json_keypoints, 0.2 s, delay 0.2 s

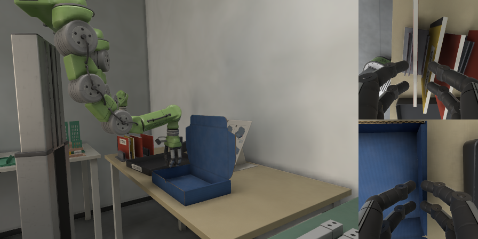R 434 89 81, -4 10 -99, -32 94 11, 6, tips 18 -10 147, 18 12 147, -18 10 147, -18 -11 147. L 163 654 190, 0 0 -100, 90 44 0, 29, tips 18 22 147, 18 -22 147, -18 -22 147, -18 22 147. Base. Camera 287 -1078 388, 16 98 -7, 99 -16 -4
{"right": {"points": [438.7, 77.2, 200.0, 438.3, 76.6, 79.3, 430.0, 101.4, 82.0], "thumb": [18.4, -10.4, 146.7], "index": [18.4, 11.9, 146.5], "middle": [-18.4, 10.0, 147.0], "ring": [-18.4, -11.5, 146.8]}, "left": {"points": [163.4, 654.4, 310.1, 185.0, 665.1, 190.1, 141.5, 643.6, 190.1], "thumb": [18.3, 22.2, 146.6], "index": [18.4, -22.3, 146.9], "middle": [-18.4, -22.0, 146.8], "ring": [-18.4, 22.3, 147.1]}, "base": [0.0, 0.0, 0.000]}

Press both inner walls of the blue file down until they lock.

{"right": {"points": [439.0, 79.3, 192.1, 436.2, 85.4, 71.9, 429.9, 104.2, 74.7], "thumb": [18.4, -4.4, 146.7], "index": [18.4, 5.5, 146.6], "middle": [-18.4, 2.8, 146.1], "ring": [-18.4, -3.9, 145.9]}, "left": {"points": [163.2, 654.3, 310.2, 184.9, 665.0, 190.2, 141.4, 643.5, 190.2], "thumb": [18.3, 22.5, 146.6], "index": [18.4, -22.2, 146.9], "middle": [-18.4, -22.5, 146.9], "ring": [-18.4, 22.2, 147.1]}, "base": [0.0, 0.1, 0.000]}
